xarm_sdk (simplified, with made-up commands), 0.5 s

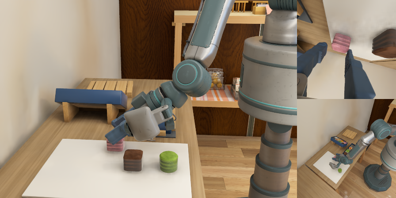R 399 652 50, 73 26 -63, -34 94 0, 53. Base. Camera 39 1263 416, 37 -86 -35, -92 -39 0
arm.set_servo_cartesian([398.9, 652.4, 50.1, -179.6, 50.9, -160.0])
arm.set_gripper_position(502)
base.move(0.0, 0.0, 0.0)

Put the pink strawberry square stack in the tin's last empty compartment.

arm.set_servo_cartesian([399.2, 652.3, 50.5, -179.6, 50.9, -160.0])
arm.set_gripper_position(398)
